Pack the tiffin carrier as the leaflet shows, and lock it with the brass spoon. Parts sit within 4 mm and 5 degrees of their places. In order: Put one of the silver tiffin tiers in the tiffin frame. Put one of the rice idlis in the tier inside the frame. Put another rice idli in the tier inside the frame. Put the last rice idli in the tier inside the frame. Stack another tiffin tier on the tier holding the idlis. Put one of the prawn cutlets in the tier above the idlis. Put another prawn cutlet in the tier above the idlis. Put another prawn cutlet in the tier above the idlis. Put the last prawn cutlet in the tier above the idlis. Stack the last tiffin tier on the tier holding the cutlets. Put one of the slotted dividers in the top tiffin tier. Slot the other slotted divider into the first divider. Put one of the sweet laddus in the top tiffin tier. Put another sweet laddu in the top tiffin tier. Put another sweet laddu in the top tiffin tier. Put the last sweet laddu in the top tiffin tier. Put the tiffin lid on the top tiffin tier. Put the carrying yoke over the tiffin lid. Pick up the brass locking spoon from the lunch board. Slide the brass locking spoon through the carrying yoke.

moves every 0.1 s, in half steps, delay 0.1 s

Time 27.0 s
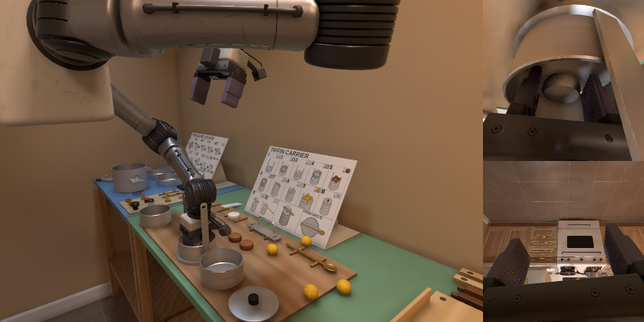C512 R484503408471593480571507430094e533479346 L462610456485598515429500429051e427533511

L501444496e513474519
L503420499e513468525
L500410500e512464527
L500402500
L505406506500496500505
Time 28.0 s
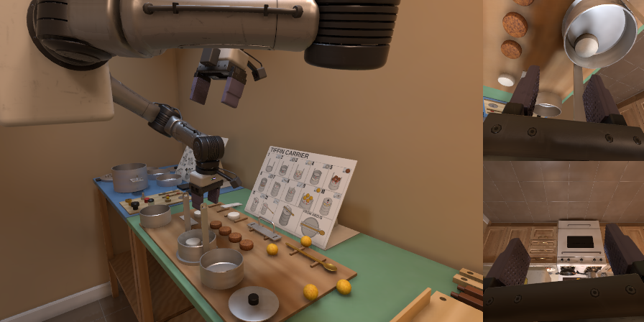C512 R484503408471593480571507430094e533479346 L474582469489599511443503418056e427518525

L554538607496464486500e468496528
L528536616494464486500e451500535
L502536618494464486500e437502541
L485536619494464487500e431502539
L481534613493468489500e435500532
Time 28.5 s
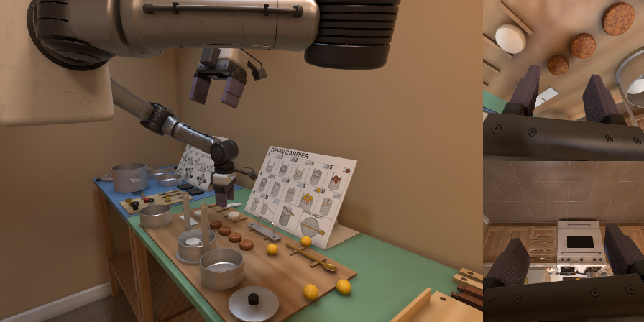C512 R484503408471593480571507430094e533479347 L482592499499600504475504403056e413518535

L484526591494474492500
L488520565495482494500
L494510532497490497500
hold
hold
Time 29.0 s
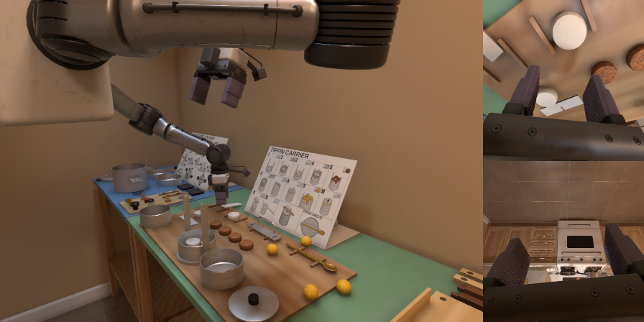C512 R484503408471593480571507430094e533479346 L479597517504600499493500400056e405518538

hold
L500500500
hold
L509510499
L520528496
L529544495
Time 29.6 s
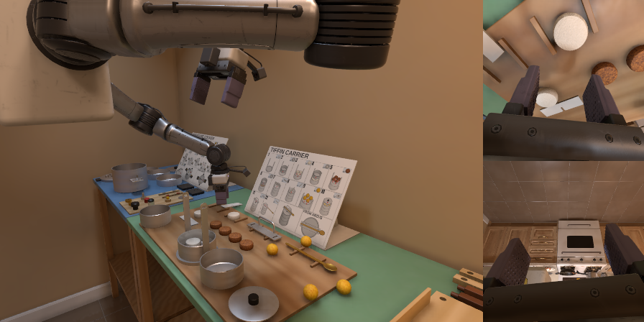C512 R484503408471593480571507430094e533479346 L481599517504600500493500400056e407520536

L528554496
L521552498
L509544499
L502528501
hold
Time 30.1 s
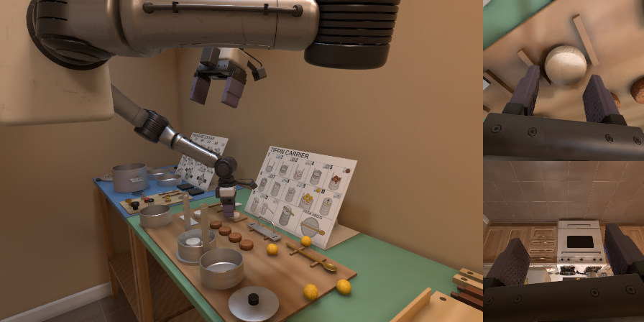C512 R484503408471593480571507430094e533479346 L486611516504600499493500400056e414526528

L499502502501500498500
L500500500501500498497
hold
L500500500500500500496
hold
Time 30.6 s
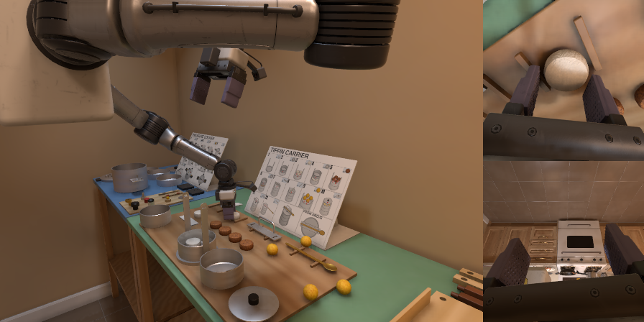C512 R484503408471593480571507430094e533479346 L486612516505600500493500400052e413526528

L500498500500500500497
hold
L500500500500500500497
hold
hold
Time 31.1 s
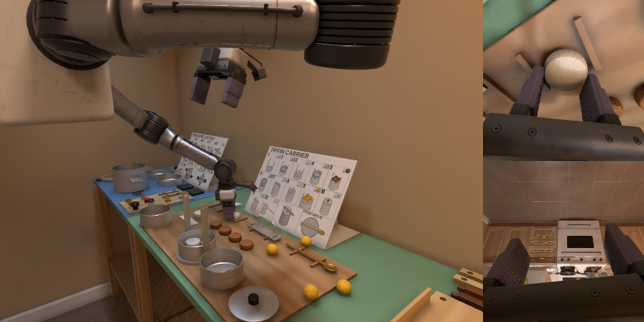C512 R484503408471593480571507430094e533479346 L486612516505600500493500400047e413526528

L500500500500500500497
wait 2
L496474492
L492450479e490476526
L485446449
L475454414
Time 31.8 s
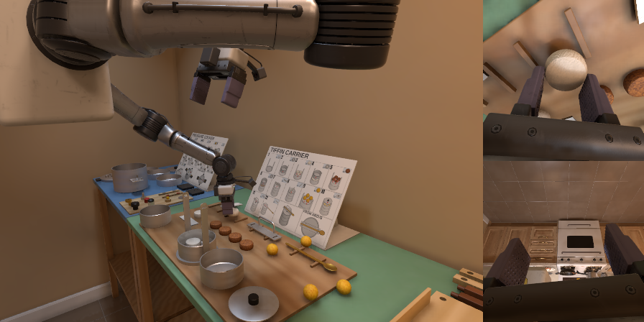C512 R485503408471593480571507430094e533479346 L483603508505600500493500400046e411522532

L466460395499502502500
L468462397
L470460396
L468460395e512508487
L466460395e518510483
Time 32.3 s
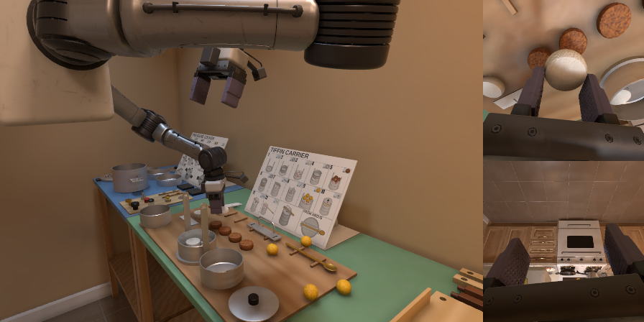C512 R484503408470593480571507430094e533479346 L475593482505600500492500400046e411524531

L468460395e522516476
L469464400e524520470
L471464405e527518467
L477470426500502500500
L485480449
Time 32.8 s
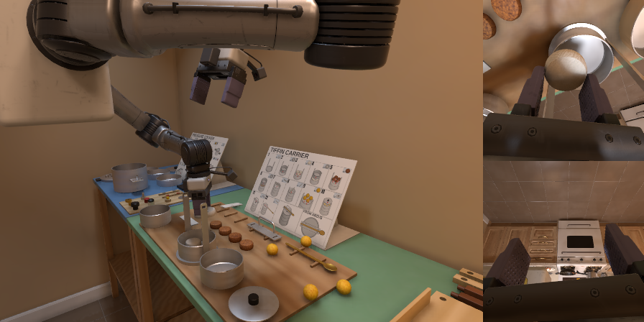C512 R485503408471593480571507430094e533479347 L467583457505600500491500400046e417529523

L491492474
hold
hold
hold
hold
L500528500499502502500
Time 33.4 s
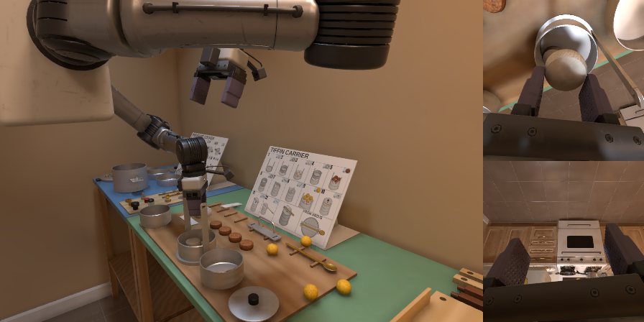C512 R484503408471593480571507430094e533479346 L466582454505600500491500400046e418530521

L503556499499504502500
L501568498500504500500
L503570499501504498500
L503570499500504500500
L504564499498504499500
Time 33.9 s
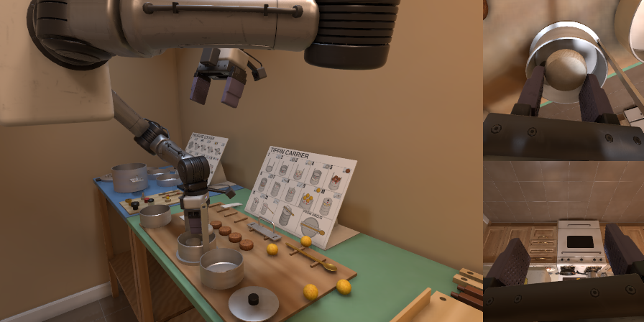C512 R484503408471593480571507430094e533479346 L467601453504600500487500401046e416535517

L504548499e502510488
L504532501
L504514501
hold
L500500500
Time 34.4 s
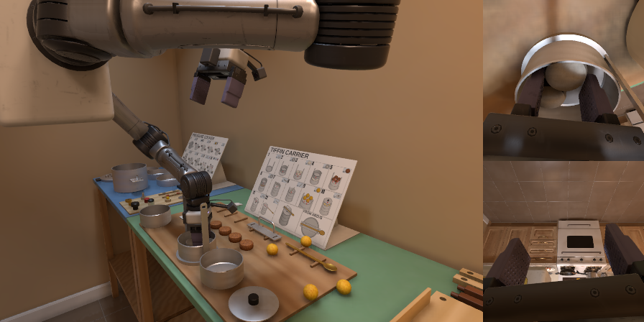C512 R484503408471593480571507430094e533479347 L467607453504600499487500401046e416537515

hold
L500500500500500500505
hold
hold
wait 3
L498472499
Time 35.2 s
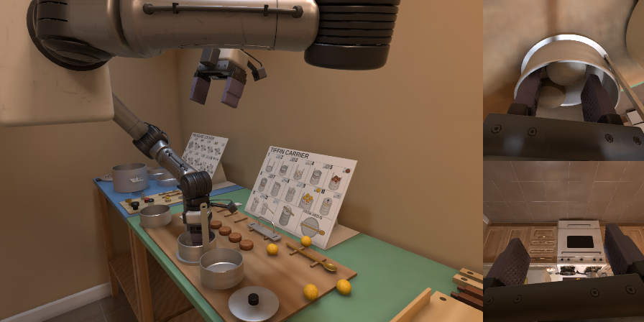C512 R484503408471593480571507430094e533479346 L467607453504600499486500401051e416537515

L496442501
L495420503
L495410503502500501500
L497404503
L501412517500502500505e513460531
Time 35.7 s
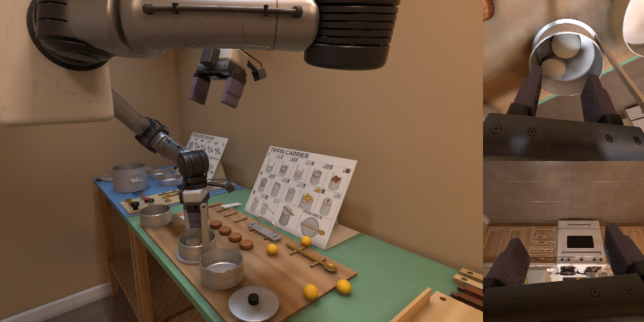C512 R484503408471593480571507430094e533479346 L466586454504600500486500401051e418531521

L505448558
L509488597501504503500
L509512616501506503500
L512518619499504502500
L504520621499504502500
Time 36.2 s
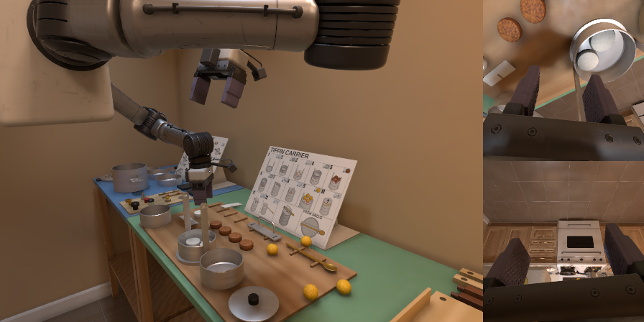C512 R484503408471593480571507430094e533479346 L469582481503600499482500402056e409521535

L493520622500506500500
L471522617500506500500e436466543
L451522608502504501500
L436520601502504501500
L427522597499504502500
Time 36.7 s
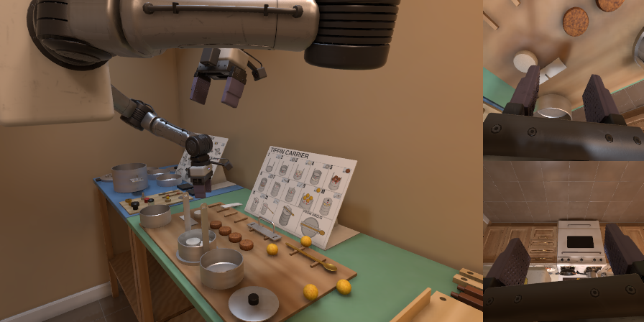C512 R484503408471593480571507430094e533479346 L459587509503600500478500402056e391512546

L427522592499504502500
L433526586502504501500
L458536554
L483544522500502500500
L497532503e508508496
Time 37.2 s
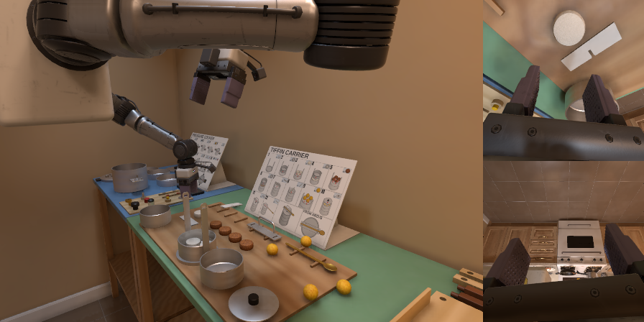C512 R484503408471593480571507430094e533479346 L445596526502600500475500403056e376510548

hold
L502498501
hold
hold
hold
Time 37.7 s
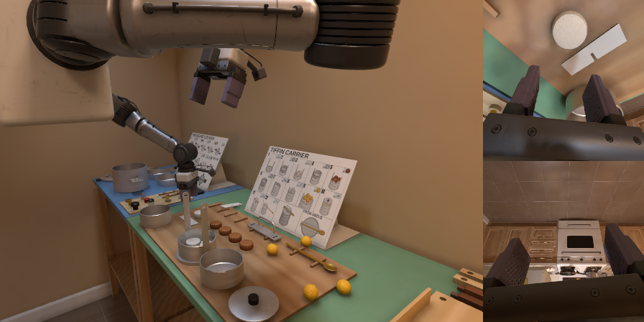C512 R484503408471593480571507430094e533479346 L446597526502600500475500403056e377510548

L514520496
L526540491
L530552491
L525554493
L514548496
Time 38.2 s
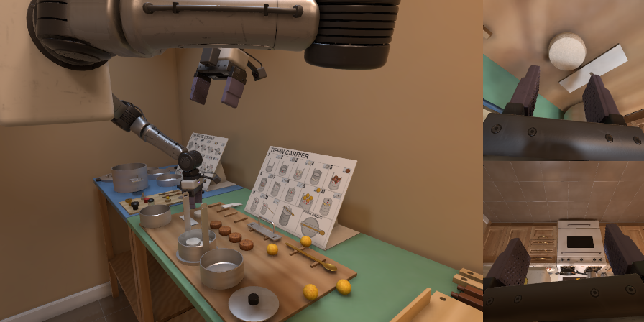C512 R484503408471593480571507430094e533479347 L452608525502600500475500403056e384516544

L505536497
L498520499
hold
hold
L500498500500500500497
L500498500500500500496
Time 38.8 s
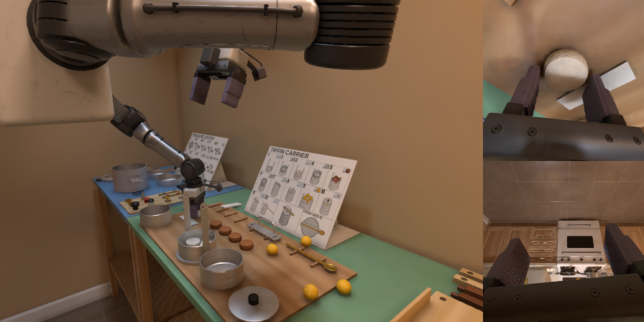C512 R484503408471593480571507430094e533479346 L452612524502600500475500403056e386519542

hold
hold
hold
hold
L500500500500500500497
hold
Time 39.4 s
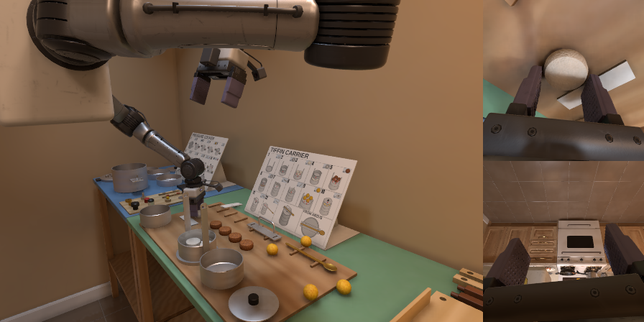C512 R484503408471593480571507430094e533479346 L452612524502600500475500403048e386519542

L500500500500500500497
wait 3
L503470499
L504436493500504500500
L519418473500520500500e508462521
L533418441499538502500
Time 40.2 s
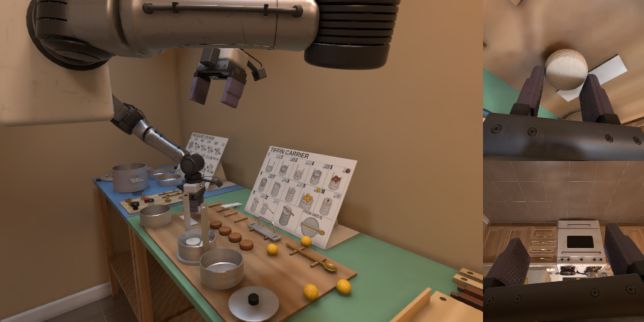C512 R484503408471593480571507430094e533479346 L453603523502600500472500404047e385514546

L548424416499550502500
L552432408500558500500
L556438404500560500500
L551440405499560502500
L540438401499562502500e582480480
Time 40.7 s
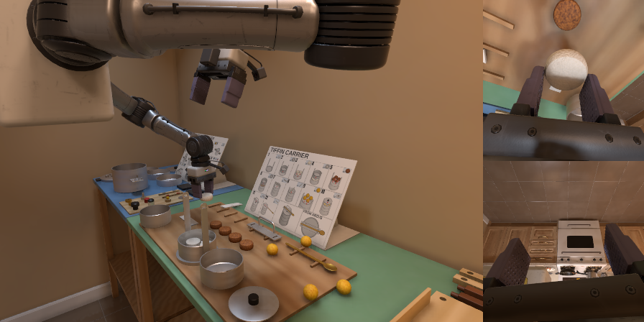C512 R484503408471593480571507430094e533479347 L467582498501600499425500434047e403510543

L522436398500562500500e576476480
L500438395500560500500e565478481
L483438394500560500500
L475438393497562501500
L475444395497560501500
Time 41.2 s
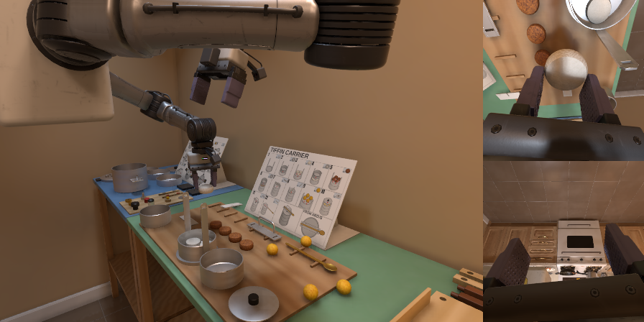C512 R484503408471593480571507430094e533479347 L467566472500600499402500481047e422504537

L475474400500556500500
L478512411500550500500
L486560445497530501500
L493596481497510501500
L496594499500502500500
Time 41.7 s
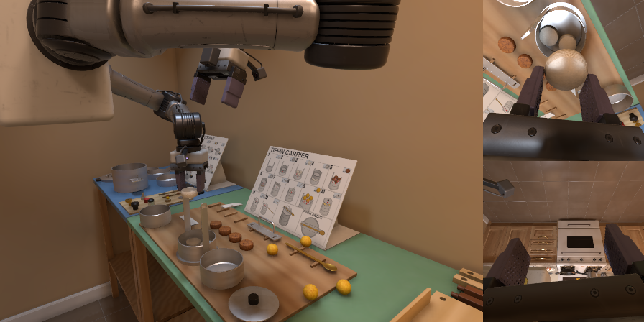C512 R484503408471593480571507430094e533479347 L462573451499600498402499522047e432511526

L500566500
L502534501
hold
hold
hold
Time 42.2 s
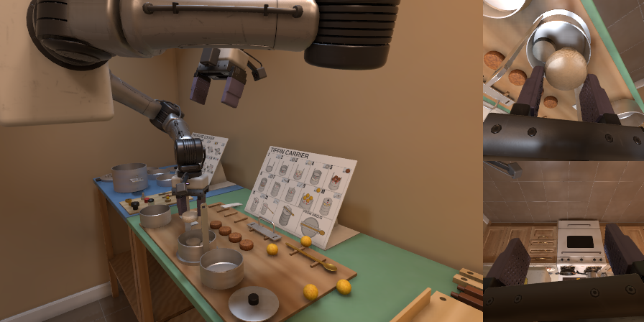C512 R484503408471593480571507430094e533479346 L462582451499600498403500522047e430515524

L503526499
L501554498
L499568496
L501570498
L501570496e496528480
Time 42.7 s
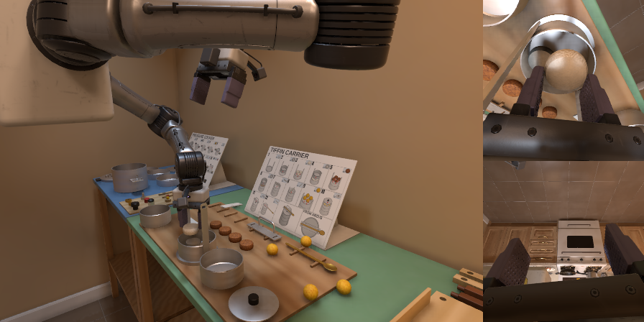C512 R484503408471593480571507430094e533479346 L462597450499600498403500522047e429522521

L499564496
L499548496
L499532496
L499516497
hold
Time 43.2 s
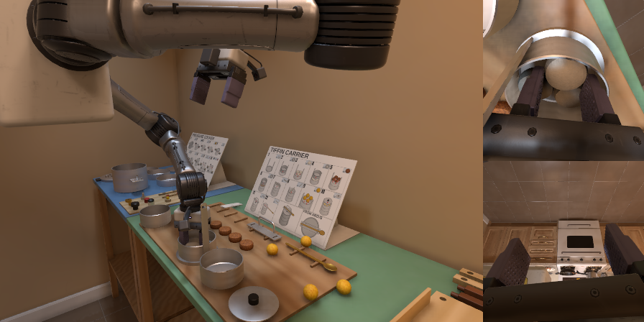C512 R484503408471593480571507430094e533479347 L462607449499600498403500522047e428527516

hold
hold
L500498500500500500505
hold
L500500500
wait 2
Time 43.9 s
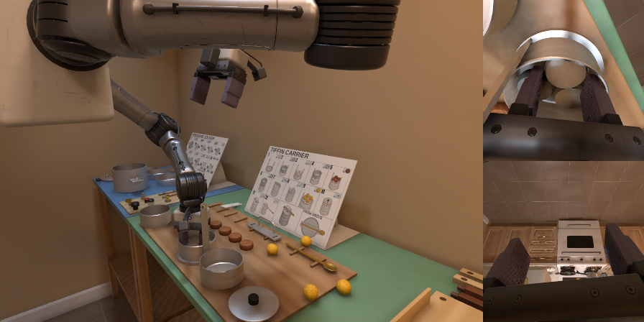C512 R484503408471593480571507430094e533479347 L462607449499600498403500522052e428527516

hold
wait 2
L501472503
L503442505
L504420508
L500410506
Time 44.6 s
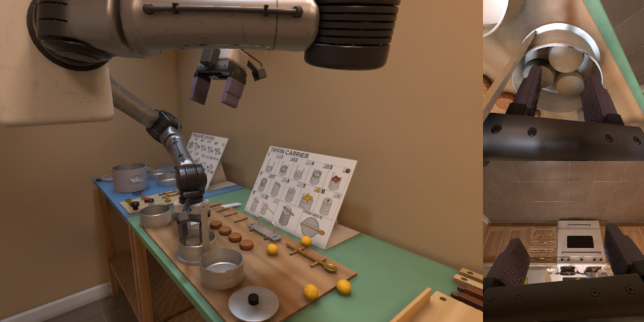C512 R484503408471593480571507430094e533479346 L462596450500600498403500522052e429522520

L496406505
L486412504500494500472
L446448504499474502500e476488528
L403486503499452502500
L379510504501442503500
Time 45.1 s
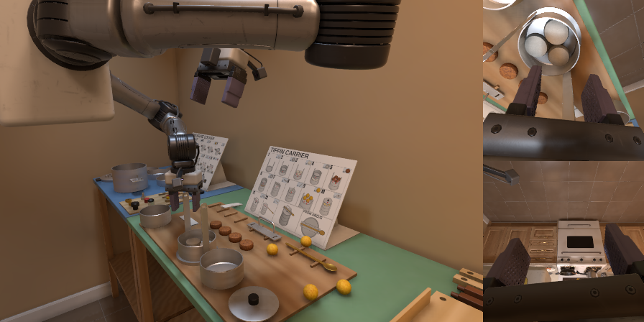C512 R485503408471593480571507430094e533479346 L451579451500600498400500504047e424518528

L377516503501440503500
L381518504502440501500
L381520506502440501500
L386520522500436500500
L399520546500434500500
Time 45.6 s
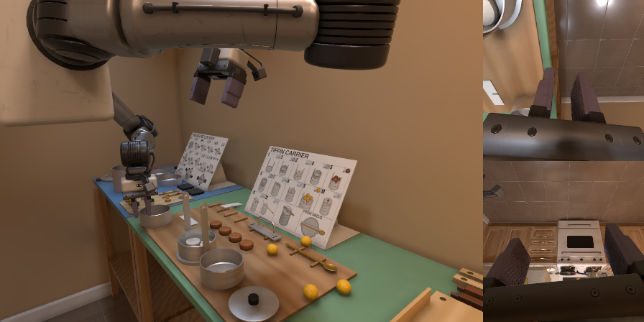C512 R485503408470593480571507430094e533479346 L419583454500600498414499448024e395530533

L426520579501436503500
L453518602501438503500e376438553
L467516616502438501500e387422550
L469518616500440500500e396418538
L470518614500442500500
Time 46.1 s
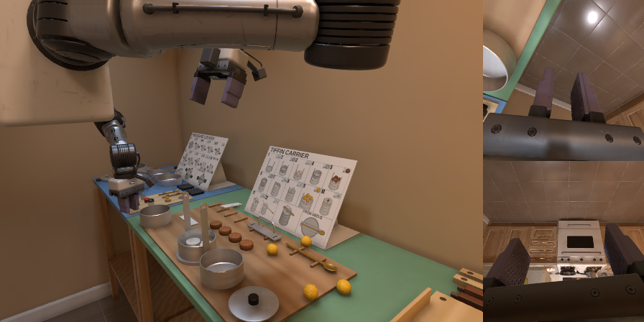C512 R484503408470593480571507430094e533479346 L403589484500600499464499407024e361515545

L474516607502446501500
L477512585502456501500
L483508560500470500500
L492504531501484498500
L499502510
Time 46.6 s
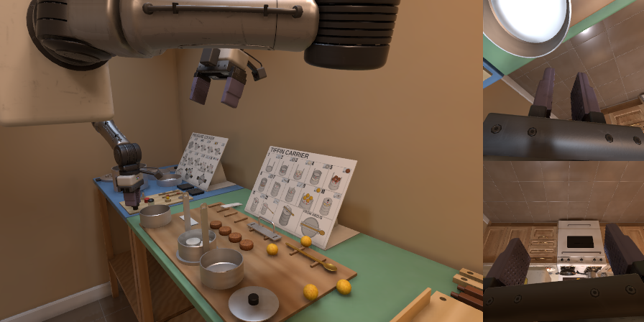C512 R484503408471593480571507430094e533479346 L399591501500600500493500400024e347502547

hold
hold
L522512497
L546526494
L563536493
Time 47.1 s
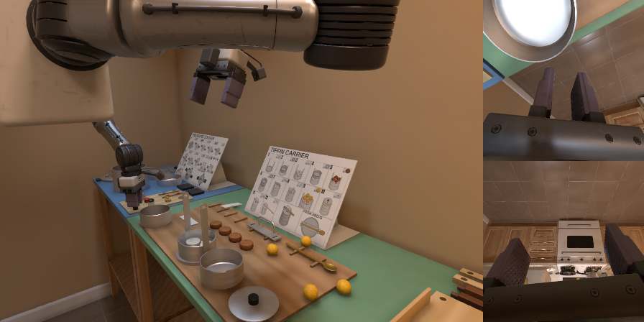C512 R484503408471593480571507430094e533479347 L404594500500600500493500400024e351506547

L561542494499502502500
L541548496
L520548498500500500500e532528491
L503544499
L502534501
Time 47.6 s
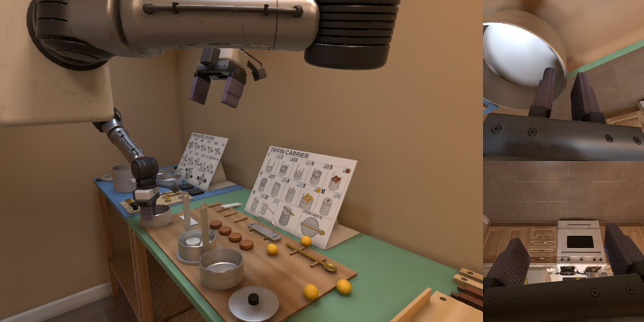C512 R484503408471593480571507430094e533479347 L413607499500600500492500400024e362515544

L500520500
hold
hold
L500500500500500500476
hold
hold
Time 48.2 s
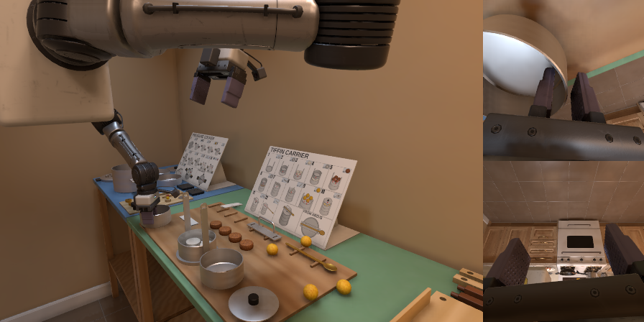C512 R484503408471593480571507430094e533479346 L413609499500600500492500400024e362517544

hold
hold
hold
hold
hold
L500466500
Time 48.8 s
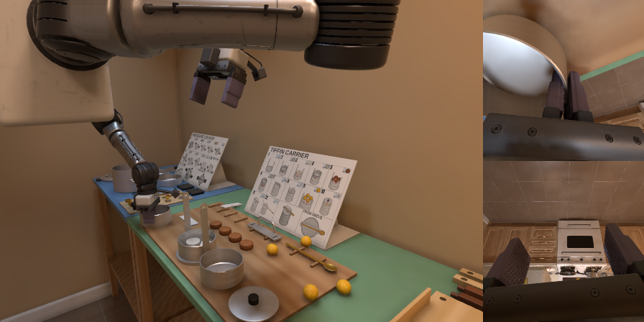C512 R484503408471593480571507430094e533479346 L413609499500600500492500400006e362517544

L500430500
L499398502
L500380500
L503372497500502500500e483440522
L509378490500506500500e496450520
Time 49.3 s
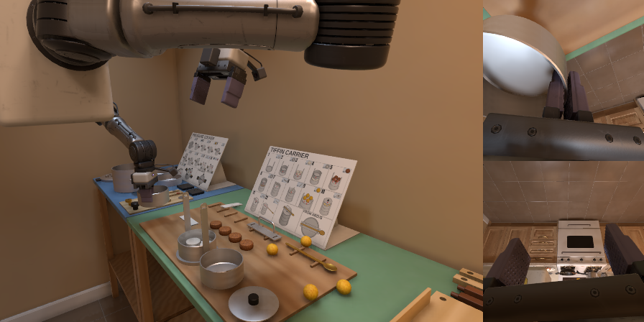C512 R484503408470593480571507430094e533479346 L414578499500600500491500400006e357504549

L530396465500516500500e536482513
L552420437500530500500e586514508
L571448416500540500500
L580468406500546500500
L582478400500548500500
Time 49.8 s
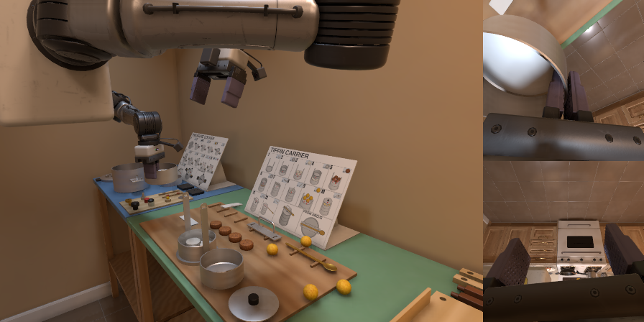C512 R484503408471593479571507430094e533479347 L430562479500600500459500409006e381508549

L582478402500548500500
L582478402500546500500
L582478402500546500500e649506434
L582478402500546500500
L574484412501544498500
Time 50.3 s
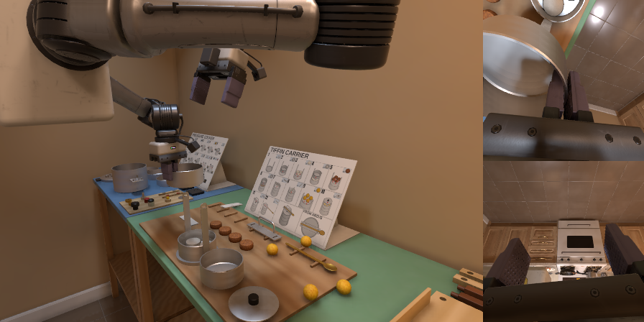C512 R485503408471593479571507430094e533479347 L452556453499600500424500435006e422513532

L548510442499530497500
L521534475498512499500
L504530495
hold
L500500500501500498500
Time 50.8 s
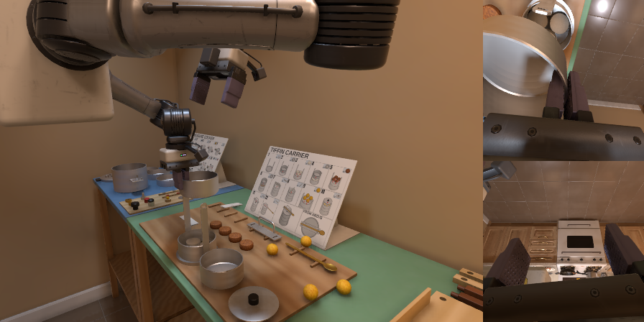C512 R484503408471593480571507430094e533479347 L456561447500600500418499442006e430515525

hold
L500504500
L496524499
L491548495
L489572494
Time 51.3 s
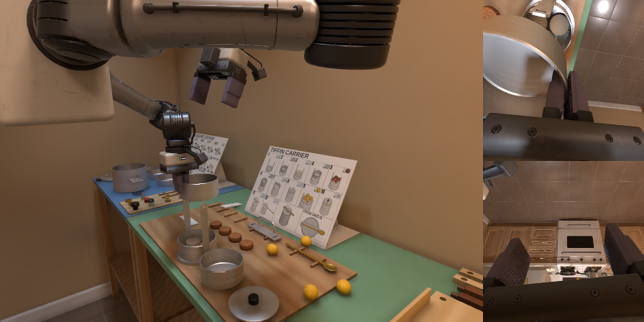C512 R484503408471593480571507430094e533479346 L455568446500600500418500443006e429518524

L488586492
L488592492
L488590492
L493578496
L496562499e492520487
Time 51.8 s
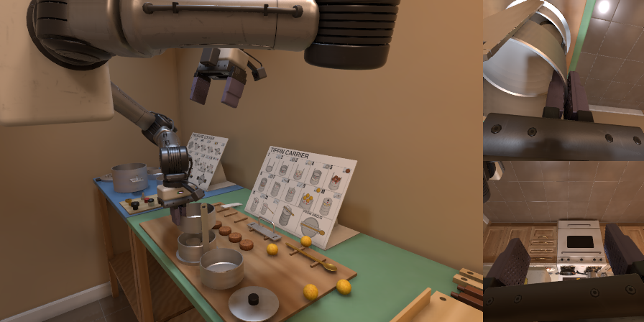C512 R484503408471593480571507430094e533479346 L453590444500600500418500443006e423529519

L498542499
L498526499
L498512499
hold
hold
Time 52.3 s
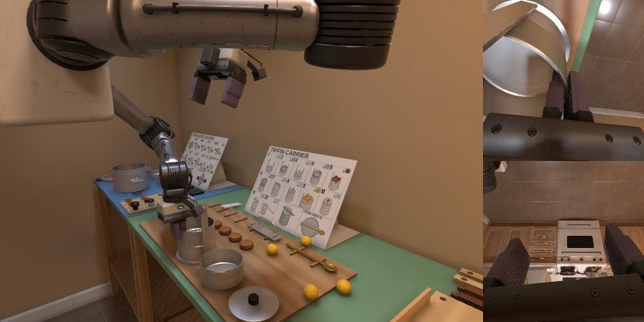C512 R484503408471593480571507430094e533479346 L452597444500600500418500443006e422531518

L500500500500500500514
hold
hold
hold
hold
hold
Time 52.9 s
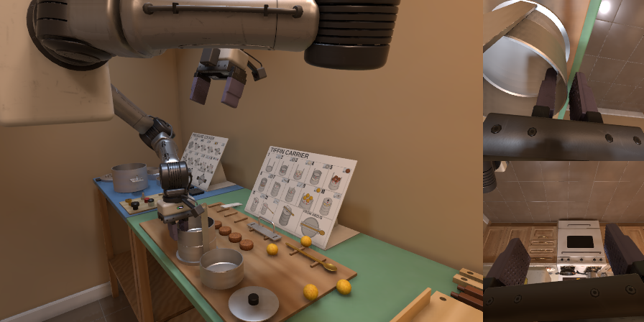C512 R484503408471593480571507430094e533479346 L452597444500600500418500443020e422531518

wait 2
L500470500
L503438503500500500531
L513420512498498499500
L524420524497496497500
L548448553495492494500
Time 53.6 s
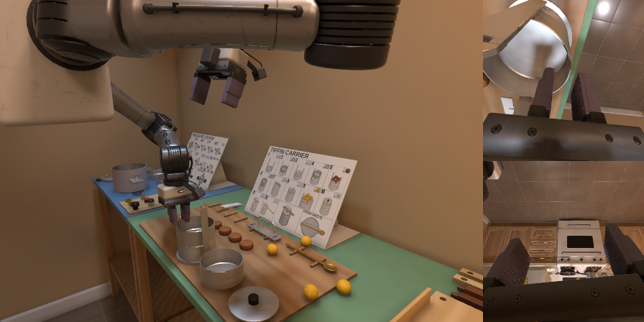C512 R484503408471593480571507430094e533479346 L456580448502600498419500441038e424524523

L571482579492488491500
L584496592488486490500e475462547
L586498592488486490500e479464540
L585502590488486490500
L578514586490488493500
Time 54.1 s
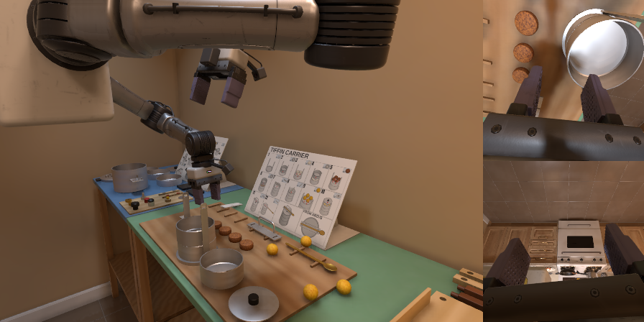C512 R484503408471593480571507430094e533479346 L477579470510599490427501432051e418515534

L556552562494492494500
L533588536495494494500
L509588511
L501566503
L501534498
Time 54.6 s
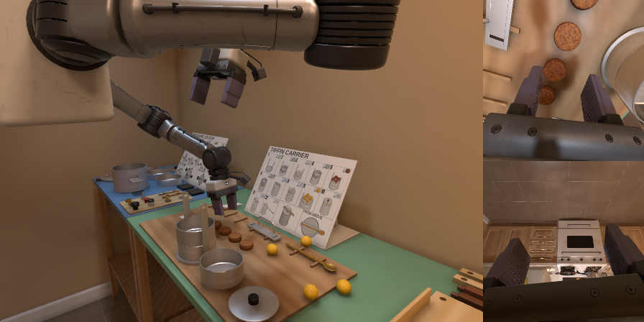C512 R484503408471593480571507430094e533479347 L485597480514598487430500428051e416522530

L499512497
hold
hold
L507520490
L517540480
L521552475e527522462
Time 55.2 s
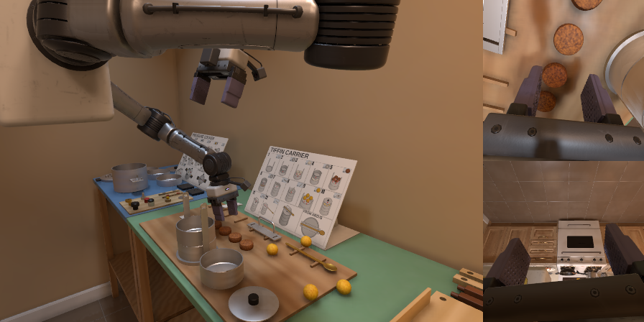C512 R484503408471593480571507430094e533479347 L486601478514598487430500428051e418525526

L519554481
L510548488
L502536494
L500518500
hold
